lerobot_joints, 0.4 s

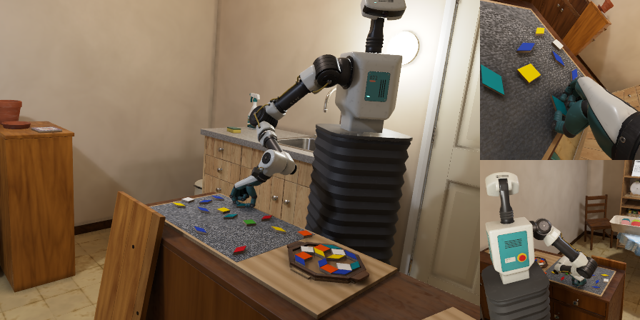R joints -41 39 113 7 -97 143, 104 -482 12, 0 0 -100, -56 -83 0, 11, tips 17 27 106, 18 63 108, 6 43 74, -10 40 66, -22 39 60. Torso joints 447. Base. Camera 1486 -641 496, -97 10 -21, 8 99 7
{"j1.pos": -41.1, "j2.pos": 38.6, "j3.pos": 112.8, "j4.pos": 7.3, "j5.pos": -96.8, "j6.pos": 142.7, "grip.pos": 12, "thumb_x.pos": 17.0, "thumb_y.pos": 26.9, "thumb_z.pos": 106.0, "index_x.pos": 17.7, "index_y.pos": 63.0, "index_z.pos": 107.9, "middle_x.pos": 6.4, "middle_y.pos": 43.4, "middle_z.pos": 74.0, "ring_x.pos": -10.1, "ring_y.pos": 40.1, "ring_z.pos": 65.6, "little_x.pos": -21.5, "little_y.pos": 38.8, "little_z.pos": 59.6, "t1.pos": 447.1, "forward.pos": 0.0, "left.pos": 0.0, "turn_left.pos": 0.0}

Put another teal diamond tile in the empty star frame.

{"j1.pos": -42.3, "j2.pos": 40.5, "j3.pos": 114.6, "j4.pos": 8.9, "j5.pos": -97.5, "j6.pos": 144.3, "grip.pos": 0, "thumb_x.pos": 18.0, "thumb_y.pos": 32.9, "thumb_z.pos": 104.0, "index_x.pos": 18.7, "index_y.pos": 57.1, "index_z.pos": 105.0, "middle_x.pos": 6.4, "middle_y.pos": 43.4, "middle_z.pos": 68.7, "ring_x.pos": -10.0, "ring_y.pos": 40.0, "ring_z.pos": 60.4, "little_x.pos": -20.0, "little_y.pos": 39.9, "little_z.pos": 54.3, "t1.pos": 447.1, "forward.pos": -0.2, "left.pos": 0.0, "turn_left.pos": 0.0}
